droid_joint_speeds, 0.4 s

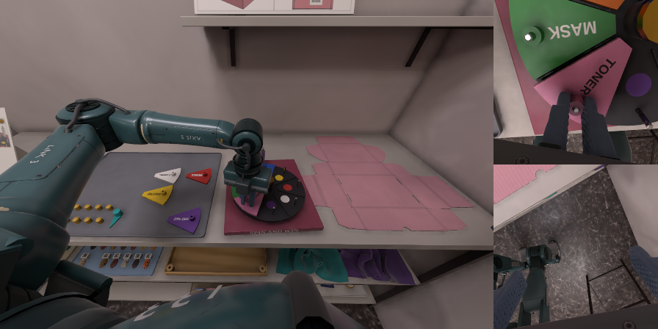R joints -6 108 18 114 -69 93 -152, 352 -398 1052, 0 0 -100, 0 -100 0, 110. L joints 93 35 -95 114 -89 86 -104, 394 100 918, 0 0 -100, -4 -100 0, 14. Torso joints 362. Base. Head 16 40. Camera 111 23 1300, 74 21 -64, 27 -96 0

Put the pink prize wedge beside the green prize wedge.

[0.00, 0.00, 0.00, 0.00, 0.00, 0.00, 0.00, 0.00, -0.04, 0.00, -0.03, -0.01, -0.05, -0.03, 0.00, 1.00, 0.000, 0.000, 0.000, 0.000, 0.00, 0.00]
